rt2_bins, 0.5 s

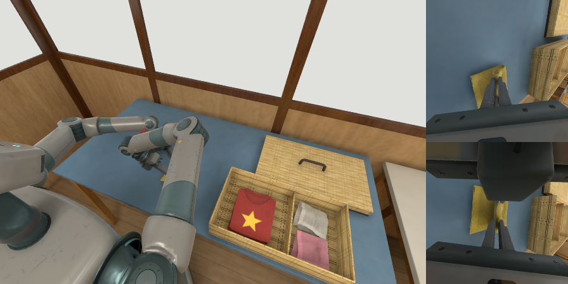R 502 31 830, 18 -59 -79, -6 -80 59, 9. L 574 33 831, -18 -60 -78, 6 -80 60, 8. Base. Camera 63 -366 1658, 64 26 -72, 38 -93 1

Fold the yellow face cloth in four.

0 128 132 120 121 128 127 246 128 132 120 121 127 127 244 128 128 128
